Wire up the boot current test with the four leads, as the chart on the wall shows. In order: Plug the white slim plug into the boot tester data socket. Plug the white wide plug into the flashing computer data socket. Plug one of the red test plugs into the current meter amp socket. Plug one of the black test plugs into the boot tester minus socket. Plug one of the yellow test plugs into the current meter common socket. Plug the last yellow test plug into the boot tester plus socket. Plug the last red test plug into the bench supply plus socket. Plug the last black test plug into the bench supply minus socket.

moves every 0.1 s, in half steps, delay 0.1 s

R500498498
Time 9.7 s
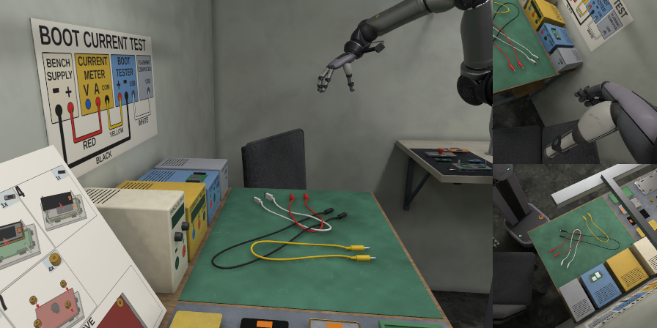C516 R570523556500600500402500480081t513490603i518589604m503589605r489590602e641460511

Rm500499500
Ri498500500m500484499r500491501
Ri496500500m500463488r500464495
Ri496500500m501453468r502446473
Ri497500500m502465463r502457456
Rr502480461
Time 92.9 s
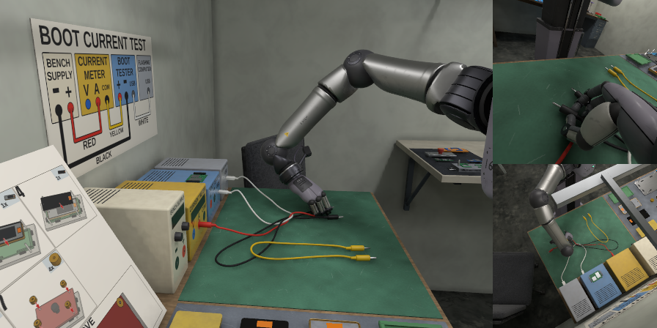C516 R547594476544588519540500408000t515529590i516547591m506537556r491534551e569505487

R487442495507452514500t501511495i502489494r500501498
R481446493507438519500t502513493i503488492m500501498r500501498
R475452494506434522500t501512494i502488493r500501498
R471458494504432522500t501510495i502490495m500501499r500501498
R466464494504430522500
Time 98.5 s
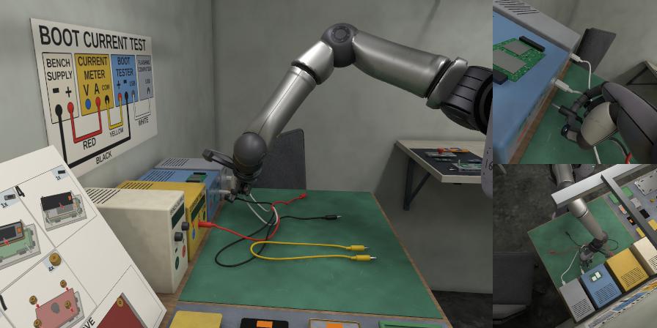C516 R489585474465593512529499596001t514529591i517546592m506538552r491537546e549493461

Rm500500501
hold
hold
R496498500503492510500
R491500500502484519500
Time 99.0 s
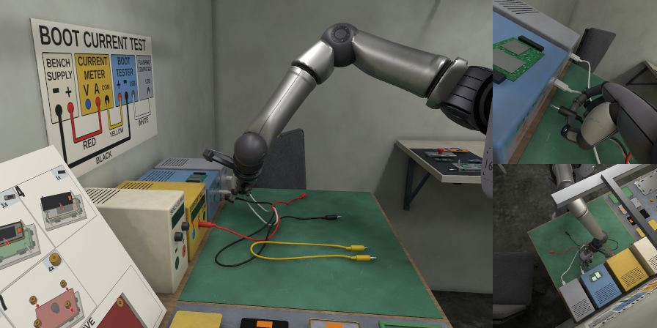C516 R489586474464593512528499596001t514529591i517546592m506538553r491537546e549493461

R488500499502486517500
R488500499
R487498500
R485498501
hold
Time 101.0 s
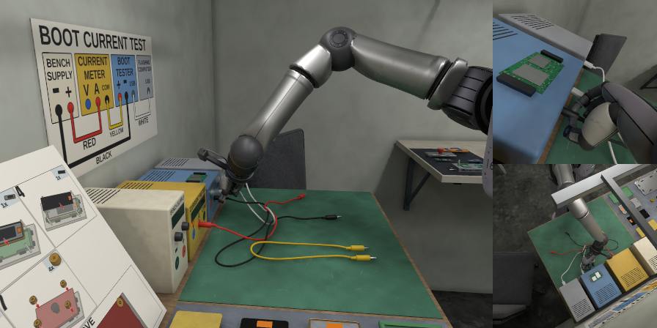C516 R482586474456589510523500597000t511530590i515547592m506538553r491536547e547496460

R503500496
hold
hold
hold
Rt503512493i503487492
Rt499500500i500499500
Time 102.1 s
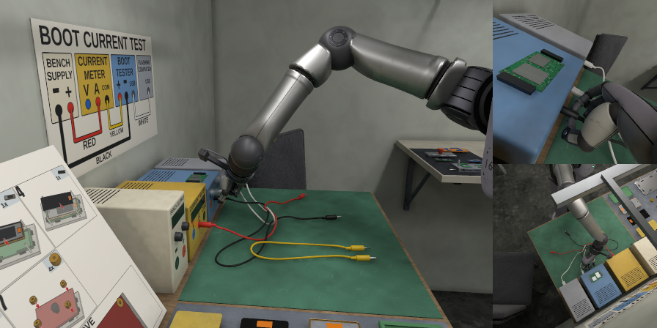C516 R482586474456589510522500598007t512525590i515552592m506538553r491536547e548495460

Rt502496500i499508499m500498506r500499504
Ri500502500m500499506r500499505
Rm500500504r500499504
R507490497r500499504
R520478490i500499500m500501502
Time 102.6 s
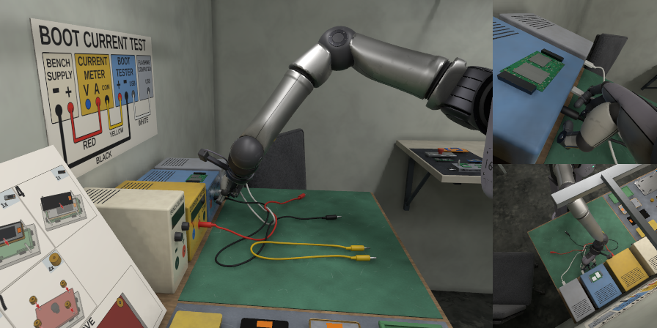C516 R482586474456589510522500598014t514521590i514559592m506536561r492534554e548495460

R537468480493508503500
R557464466477524511500
R567468455464540517500
R571476448455552522500
R568482447454560520500
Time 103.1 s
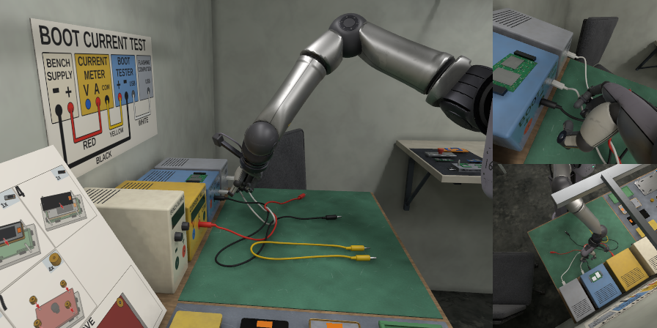C516 R493579466449586503540520589014t514521590i514558592m506537562r492534556e556487467

R563486447453564518500
R560490449454566515500
R556492451456566514500
R554494452459568511500
R552494451461570506500
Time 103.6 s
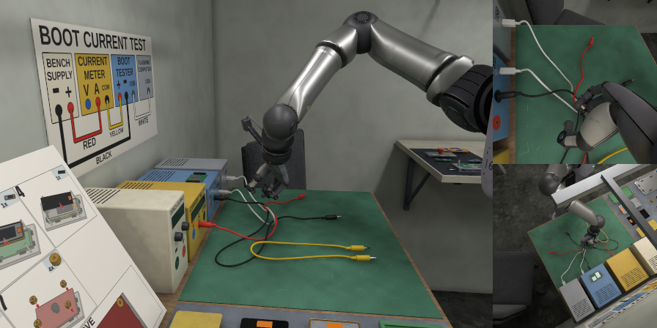C516 R506577456440580503571552547014t514521590i514558592m506537562r492534556e564487476

R550496452462570500500
R549498454463572498500
R547498455466572494500
R547496455467572491500
R547498455470572488500
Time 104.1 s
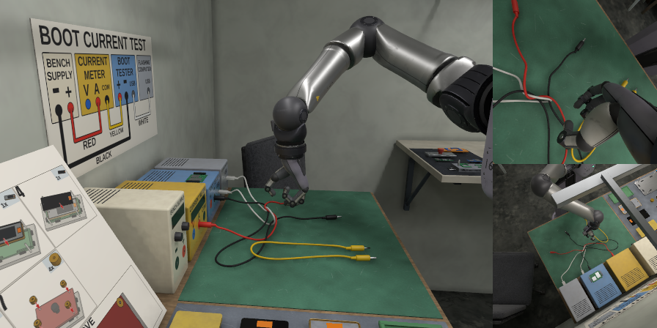C516 R516576447444582512582557494014t514521590i514558592m506537562r492534556e568488480

R545500456470572483500
R544500457471572481500
R544502457473570475500
R545502459475570472500
R545504459475568467500
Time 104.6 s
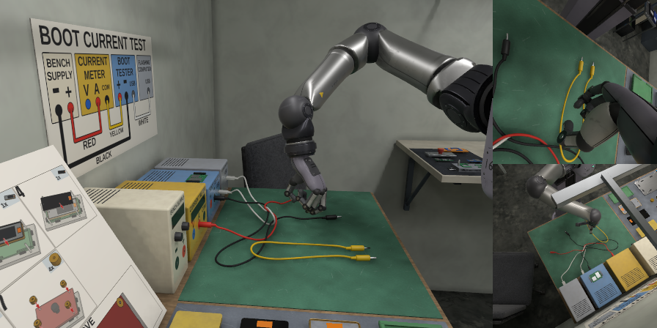C516 R527577437466592519569538439014t514521590i514558592m506537562r492534556e571491484

R545504459478568464500
R545506459480566459500
R545510459483564455500
R544512457486560451500
R545516456490556447500
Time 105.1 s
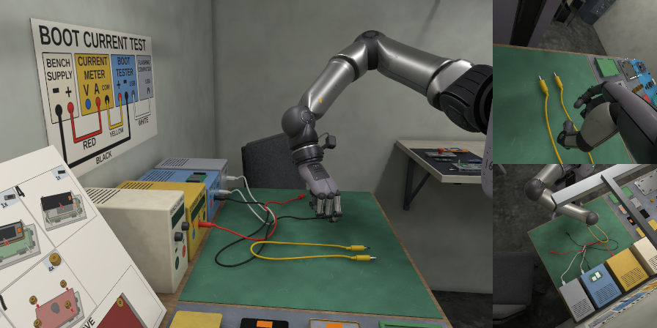C516 R538579428504599512535510407014t514521590i514558592m506537562r492534556e572496487

R548520453495552443500
R547528455498544445500e472532493
R542538462501534455500e474542497
R530534475500522471500e481540498
R517522485499510485500e492522502
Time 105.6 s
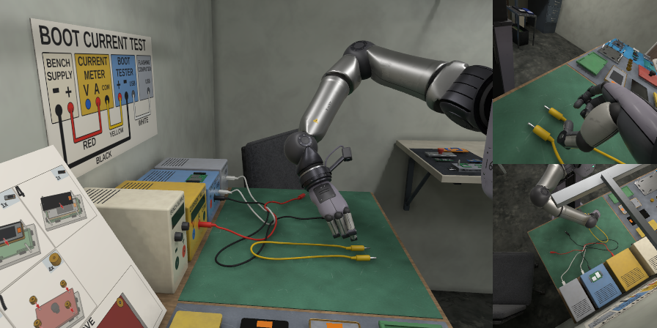C516 R550585418546589501501500400014t514521590i514558592m506537562r492534556e566503485

hold
R503500496500500500500
hold
hold
R501502497t500501500i500498500
R503506496t501505499i501494498m500500498r500500499
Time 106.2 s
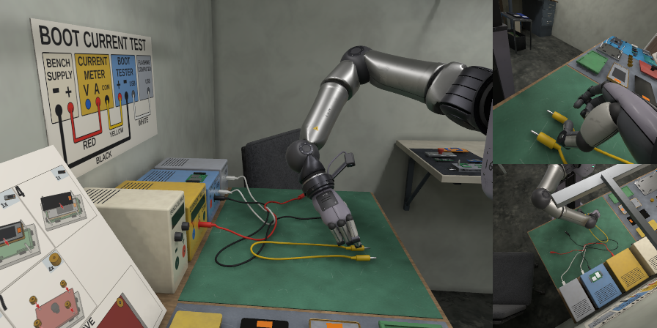C516 R551586418548588500499500400014t514521590i514558592m506537562r492534556e566504485

R504508494t500502499i500498499m499500500r500501500
R505510493t501500500i500501500
R505510493t500499501m500500501
R505512493
R505510493r500499500
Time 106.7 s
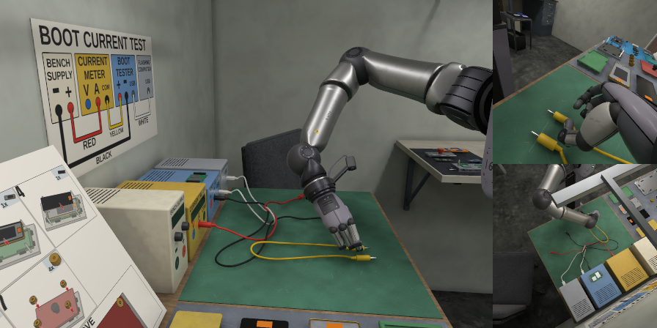C516 R552588417548588500499500400011t514523590i515556591m505537562r492534555e564505484

R505510493
R506510495
R506512495
R505512496
R502512495e499514503
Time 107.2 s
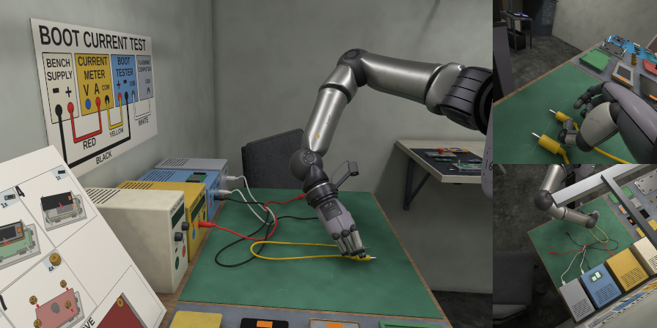C516 R553591416548588500499500400011t514523591i514557591m505537562r492533555e563506484

R503512496e499516503
R503512496e499516503
R501512497e499514503
R501514497
R502514499
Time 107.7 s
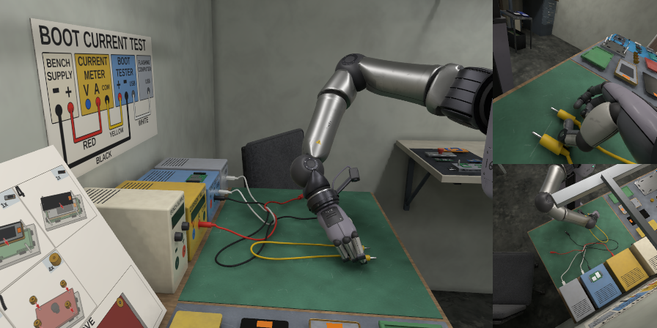C516 R553594415548588500499500400011t514523591i514557591m505537562r492533555e563509484

R502514499
R501512497
R502498499
R502498499
hold
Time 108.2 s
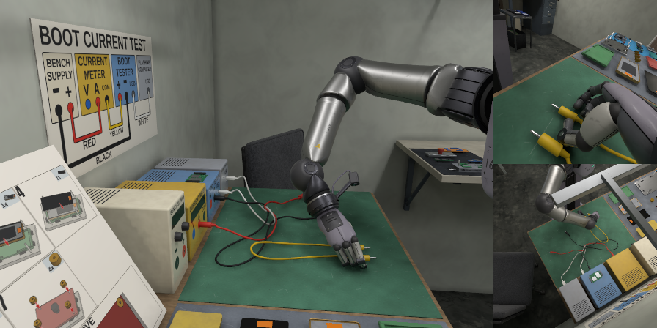C516 R553596415548588500499500400011t515523590i515557591m505537562r492533555e562510484

hold
hold
hold
Rt500502500i500498500
Rt500504500i500496500
Ri500496500
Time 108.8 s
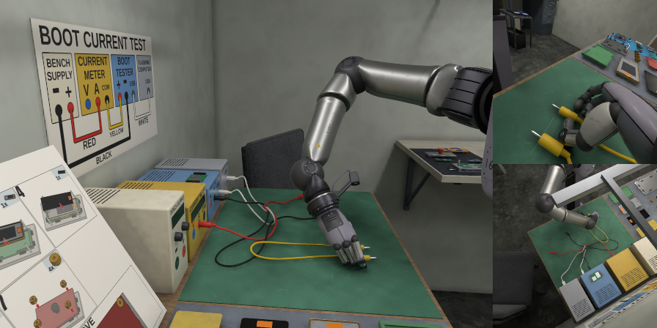C516 R554596415548588500499500400009t514524590i514555591m505537562r492533555e562510484

Rt500503500i500495500
Rt500502500i501495500
Rt500502500i501495500
Rt500497500i501495500
Ri500497500
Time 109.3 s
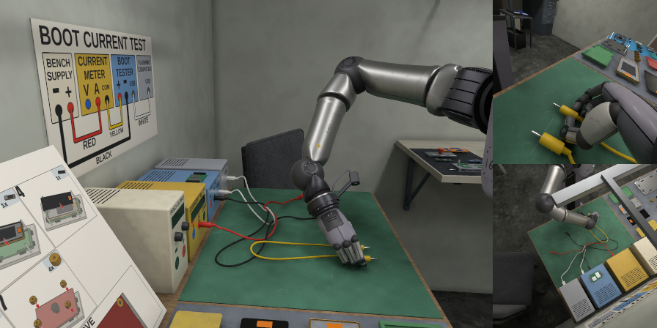C516 R554596415548588500499500400003t515527590i516548592m505537562r492533555e562510484

R499500498t501505497i501495497m500500499r500500499
Rt501515493i502489492m500500497r500500498
Rt503521488i504484487r500500497
Rt502518490i503485489m500500497
Rt501515493i502487492m500500497r500500498
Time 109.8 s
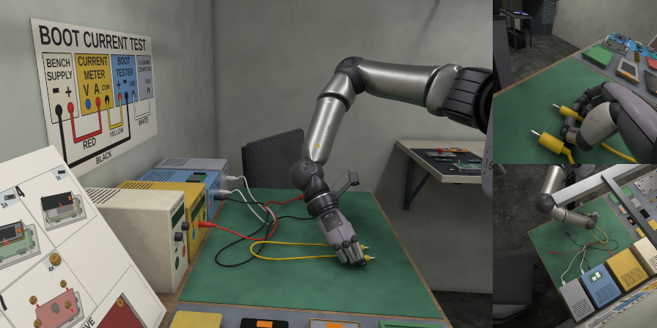C516 R553596415548588500499500400001t515528589i516546591m505537559r492533553e562510484

Rt501510496i502491495r500500498
Rt501508497i502491496m500500497r500500498
Rt501508496r500500498
Ri501491495m500500498r500500498
Rm500500498r500501498
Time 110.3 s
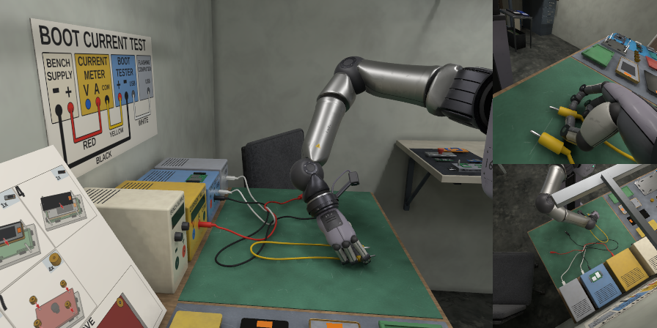C516 R553596415548588500499500400001t514528590i521546592m505537556r492534550e562510484

R501498497
R499486498t502512494i495491493m500501498r500501498
R497470499500498500500t503510496i495492495
R495452503497488512500r500501499
R489442505493474528500
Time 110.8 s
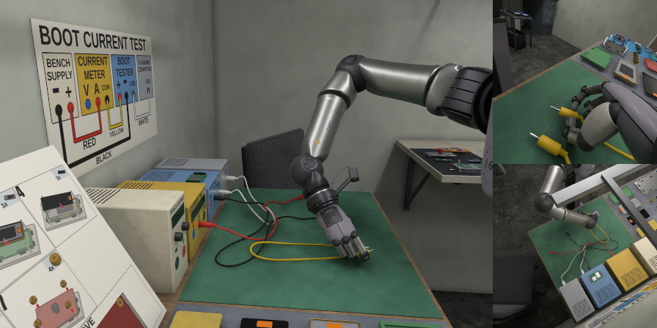C516 R553593415548588500500500400001t513528590i518546591m505538553r492535547e563509484

R484442508493462541500i499492495r500501499
R478446510494454547500t504510495
R472452511497448550500i500491494
R468458513499446549500t502510495i502492495
R468466516505444547500t501509496
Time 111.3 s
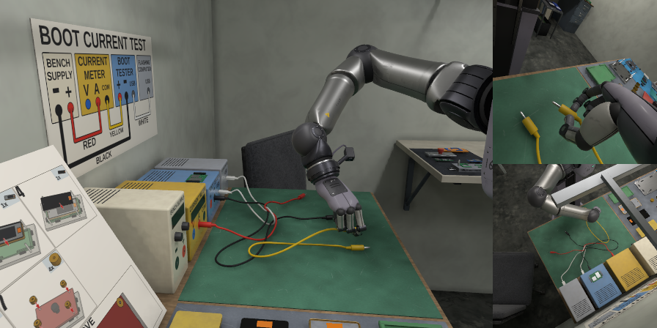C516 R546580418511599506536502407001t516528590i521546591m505538553r491536546e570502488

R466470516506444546500i497491494
R464474517512442543500
R462478518514440542500
R462482518518440538500i500492495
R460484519519438535500
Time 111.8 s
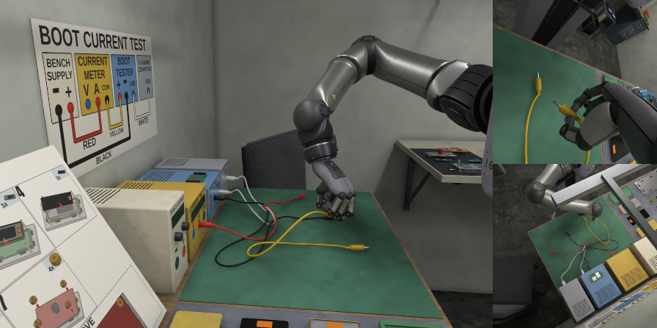C516 R538575422477597510566523429001t516528590i516546591m505538553r491536546e571498487

R459488520522438532500
R457490521523436529500
R457492521526436525500
R457494521526436523500
R455496522528436517500
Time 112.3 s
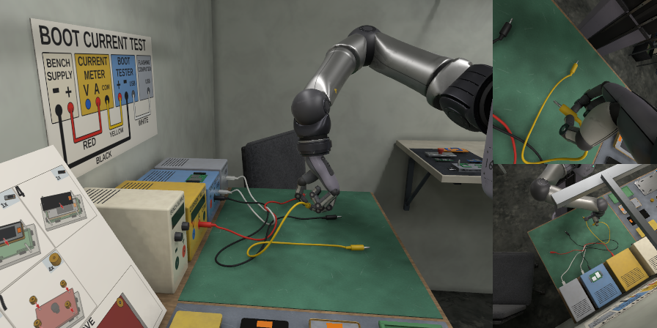C516 R527572427451587508583550473001t516528590i516546591m505538553r491536546e567493482

R453498522531436514500
R453500522535436512500
R451502523536436510500
R451504523537436507500
R450504524537438502500
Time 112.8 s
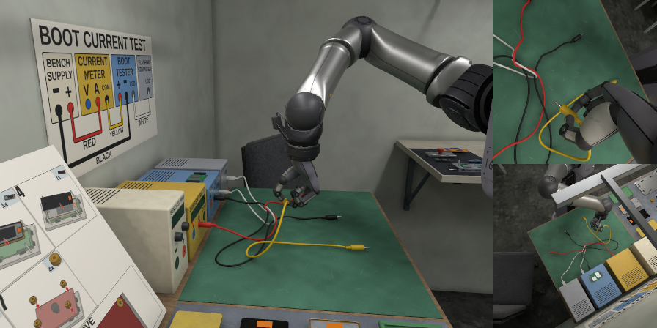C516 R516572432440580500577557529001t516528590i516546591m505538553r491536546e562489476

R448506525538438500500t501510495
R446508526541440498500
R445512524542440495500t501511494i502491494
R442516523545442492500t501513493i502489493
R439520525546444489500t502515492i503487491
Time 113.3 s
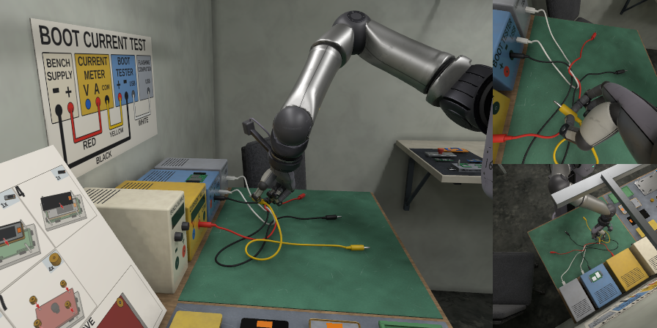C516 R502575439443582497549537579001t516528590i516546591m505538553r491536546e554487465

R437524526548446488500t502517491i503485490
R438532523547450486500t502518489i503483488
R439536520544456486500t502519488i504483487
R449536513532470489500
R462532509
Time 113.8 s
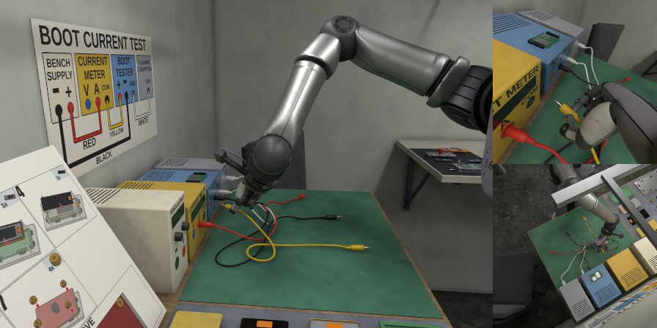C516 R490582444452587506519504598001t516529590i516546591m505538553r491536546e547491454

R479522503
Rt501516491i503485489
R499502498t501511494i503488493m500500499r500501500
Rt500507496i501492495
Ri502492495
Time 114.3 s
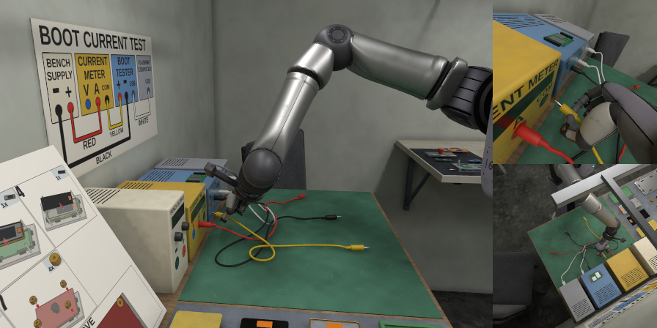C516 R486586445453588508516500599001t516529590i515546591m506538552r491537546e543495450

Rt500508496
hold
hold
hold
hold
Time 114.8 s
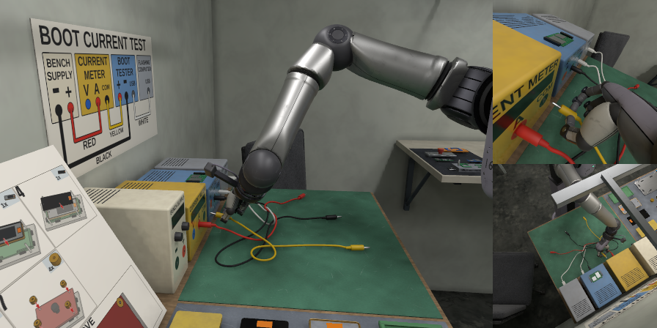C516 R486586445453588508516500599001t515528590i518546591m506538552r491537546e543495450

R499500498498506487500
R496500500498512477500
R493502499496518469500
R492502497496518469500
R492500497496512478500
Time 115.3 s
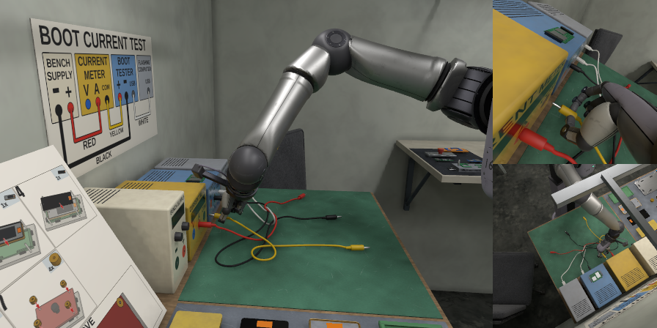C516 R485587445468594510525499597001t515528590i518546591m506538552r491537546e542498449

R490498498
R487498500
R487498500t502509496i499492495m500500501
R491498500500500500500
hold
